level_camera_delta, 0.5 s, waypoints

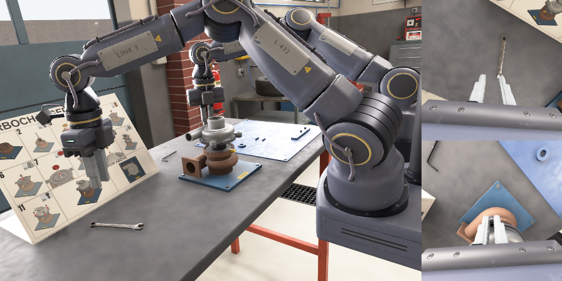R -33 258 929, 0 100 -1, 98 1 21, 8. L -264 256 579, 0 100 1, 21 -1 98, 22. Base. Camera 394, -3 32 95, 100 10 0

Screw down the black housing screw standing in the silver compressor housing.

R500499499501486499505 L500500500 B500500500
